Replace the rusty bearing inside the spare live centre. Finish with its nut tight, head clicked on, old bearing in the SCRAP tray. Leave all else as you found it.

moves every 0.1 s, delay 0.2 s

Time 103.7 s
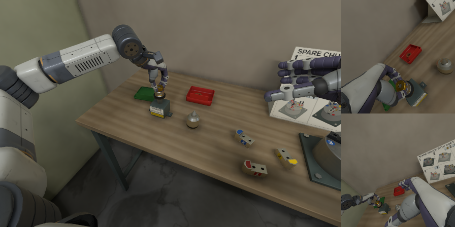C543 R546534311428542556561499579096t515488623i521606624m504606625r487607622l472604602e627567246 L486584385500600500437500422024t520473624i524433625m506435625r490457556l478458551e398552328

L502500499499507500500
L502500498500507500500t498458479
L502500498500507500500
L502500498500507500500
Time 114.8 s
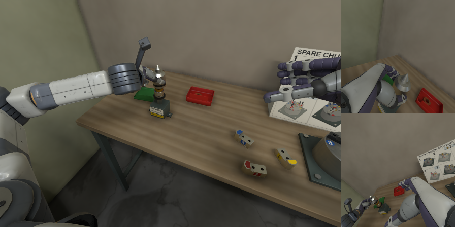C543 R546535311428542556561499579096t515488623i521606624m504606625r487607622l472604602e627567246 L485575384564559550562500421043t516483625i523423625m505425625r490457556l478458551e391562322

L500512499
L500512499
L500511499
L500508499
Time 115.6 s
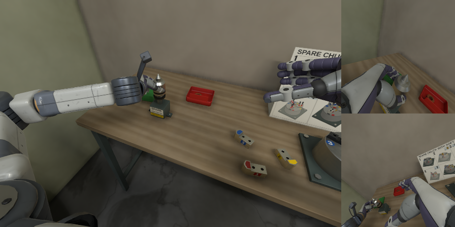C543 R546535311428542556561499579096t515488623i521606624m504606625r487607622l472604602e627567246 L485583383564559550562500421043t514482624i523423625m505424625r490457556l478458551e390564321

L500501499
L500505499
L500507499
L500507499
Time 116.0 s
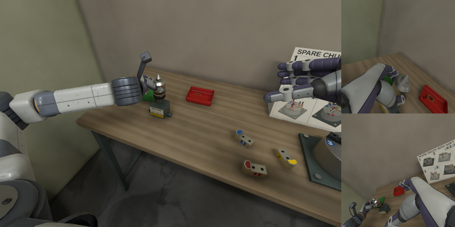C543 R546535311428542556561499579096t515488623i521606624m504606625r487607622l472604602e627567246 L485584384564559550562500421043t514482624i523423625m505424625r490457556l478458551e390564321

L500506499
L500506499
L500509499
L501511499
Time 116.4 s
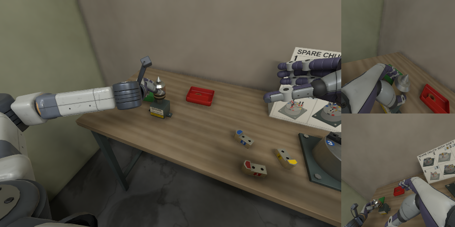C543 R546534311428542556561499579096t515488623i521606624m504606625r487607622l472604602e627568246 L485586384564558550562500421043t515482624i523423625m505424625r490457556l478458551e390565321

L501514499
L501516500t502455482m500521493
L501519500
L502520500t502455482i498526493
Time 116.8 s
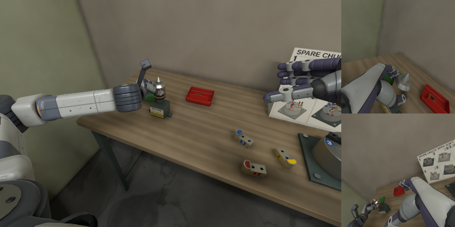C543 R546534311428542556561498579096t515488623i521606624m504606625r487607622l472604602e627568247 L485587384564557551562501421043t518482624i524423625m506424624r490457556l478458551e390566321

L502520500
Le502501502
hold
hold
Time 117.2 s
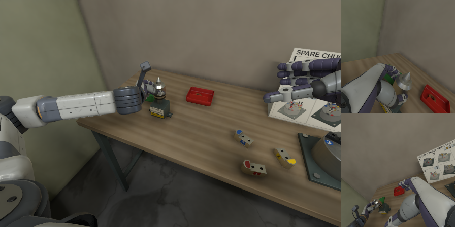C542 R546534311428542556561498579096t515488623i521606624m504606625r487607622l472604602e627568247 L484588384564556552562502422043t520482624i526423625m508424624r490457556l478458551e390567321

hold
L502514501
L502509501
L502505501
L502501501
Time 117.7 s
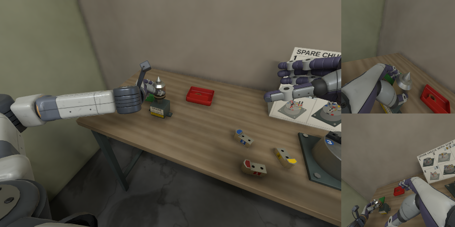C542 R546534311428542556561498579096t515488623i521606624m504606625r487607622l472604602e627567247 L484587384564557552562502421043t521482624i527423625m508424624r490457556l478458551e389565321

L502497500
L502494500
hold
hold
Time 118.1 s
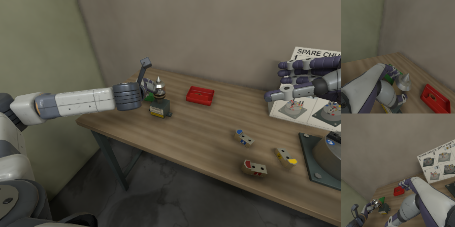C543 R546534311428542556561499579096t515488623i521606624m504606625r487607622l472604602e627567247 L484586384563559550562500422043t518482624i525423625m507424624r490457556l478458551e390565321

hold
L501497499t506455482
L501499500t504465489i497519496m499517495
Lt501488498i499507499m500506499
Lt500501500i500499500m500499500
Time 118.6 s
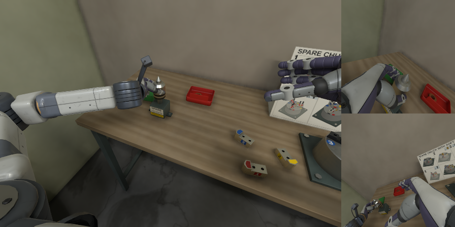C543 R546534311428542556561499579096t515488623i521606624m504606625r487607622l472604602e627567246 L485586383563559550562500422043t516482624i525423625m506424625r490457556l478458551e390565321

L501500499t500503500i501497500m501497500
L501500499t501504499i501495500m501495500
Lt500516499i500485500m501485500r500502504l500502504
Lt500512500m500483500r500501503l500501503
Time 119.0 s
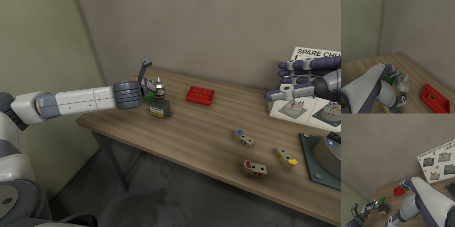C543 R546534311428542556561499579096t515488623i521606624m504606625r487607622l472604602e627567246 L485586383564559550562500422049t516485625i524420625m506421625r490457556l478458551e390565321

Lt499507500i499495499m500492500r500502507l501502506
L499500500t499499500i499503500m500503500r500501504l500500503
L496494497r500500504l500500503
L492486494i500502500r500500502l500500502
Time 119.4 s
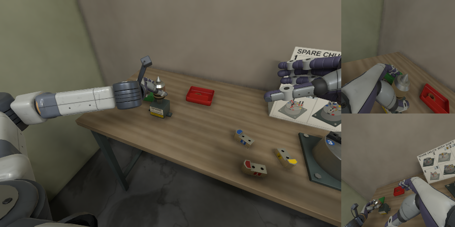C543 R546534311428542556561499579096t515488623i521606624m504606625r487607622l472604602e627567247 L485586383564559550562500421074t515497624i524409625m506406625r490459561l478460556e390565321

L486477489r500500502
L483471486r500500502
L481468485r500500502l501500501
L482469486r500501501
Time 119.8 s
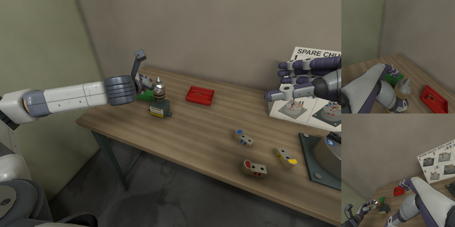C543 R546534311428542556561499579096t515488623i521606624m504606625r487607622l472604602e627567246 L481579380564559550562500421069t515495624i524412625m507411625r490459564l478460558e387562318

L485476488
L490483492l500501501
L495491496
hold
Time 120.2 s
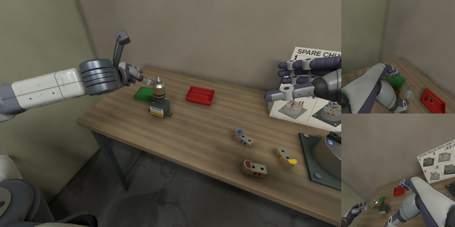C543 R546534311428542556561499579096t515488623i521606624m504606625r487607622l472604602e627567247 L474568375564559550562500421068t515495624i524411625m507411625r490460566l479460559e381557312

hold
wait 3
L500501501
hold
L500501501
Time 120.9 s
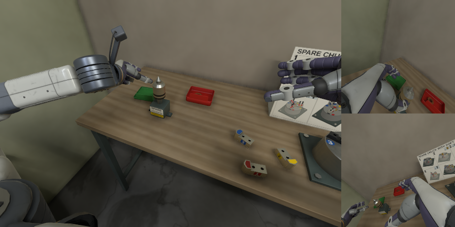C543 R546534311428542556561499579096t515488623i521606624m504606625r487607622l472604602e627567247 L473566374564559550562500421068t515495624i524411625m507411625r490460566l479461560e380556311

hold
hold
hold
hold
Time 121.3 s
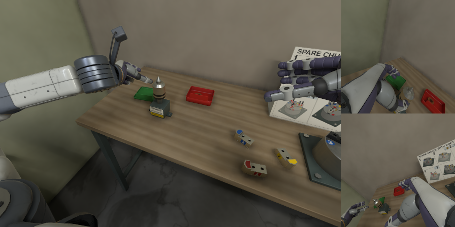C543 R546534311428542556561499579096t515488623i521606624m504606625r487607622l472604602e627567247 L473566375564559550562500421068t515495624i524411625m507411625r490460566l479461560e380556311

hold
hold
hold
hold
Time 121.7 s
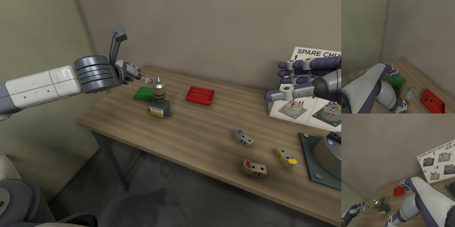C543 R546534311428542556561499579096t515488623i521606624m504606625r487607622l472604602e627567247 L473566375564559550562500421068t515495624i524411625m507411625r490460566l479461560e380556311

done
